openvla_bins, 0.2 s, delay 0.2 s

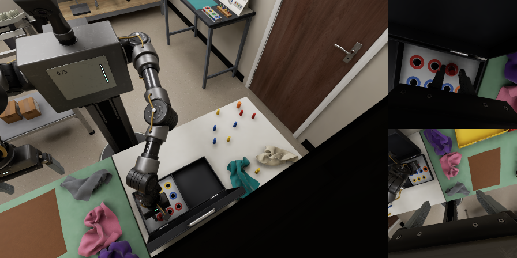R -417 133 526, -5 54 84, -89 35 -28, 110. L -147 379 871, 9 72 69, -86 41 -31, 32. Base. Camera 1835, 5 -54 -84

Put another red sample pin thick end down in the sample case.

128 128 128 128 128 128 255 139 109 117 130 128 124 74 128 128 128
